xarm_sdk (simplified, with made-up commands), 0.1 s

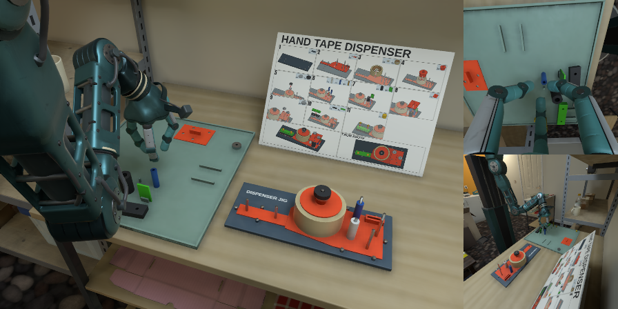R 434 97 116, 1 0 -100, -84 54 -1, 27, tips 0 -22 153, 19 11 153, -19 11 153. Base. Camera -103 -281 614, 73 27 -63, 33 -94 -1
arm.set_servo_cartesian([433.7, 97.3, 116.0, -179.5, 0.0, -122.6])
arm.set_gripper_position(155)
arm.move_thumb(0.0, -21.9, 152.7)
arm.move_index(18.8, 10.9, 153.0)
arm.move_middle(-18.8, 10.8, 152.6)
base.move(0.0, 0.0, 0.0)

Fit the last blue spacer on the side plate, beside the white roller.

arm.set_servo_cartesian([426.5, 106.0, 96.0, -180.0, -0.1, -120.6])
arm.move_thumb(0.0, -22.3, 152.7)
arm.move_index(19.0, 10.8, 152.9)
arm.move_middle(-18.6, 10.6, 152.9)
base.move(-0.1, 0.0, 0.0)
